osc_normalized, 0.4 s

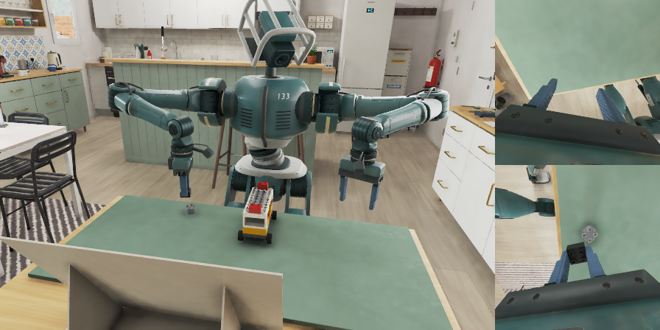R 345 -220 77, 0 1 -100, 97 24 0, 30. L 359 310 108, -1 1 -100, -44 -90 0, 75. Base. Camera 1256 174 546, -91 -19 -36, -21 98 1

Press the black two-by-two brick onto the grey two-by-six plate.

[0.150, 0.499, 0.225, -0.002, -0.002, -0.129, 0.65, 0.000, 0.000, 0.000, 0.000, 0.000, 0.000, -0.36, 0.000, 0.000, 0.000]
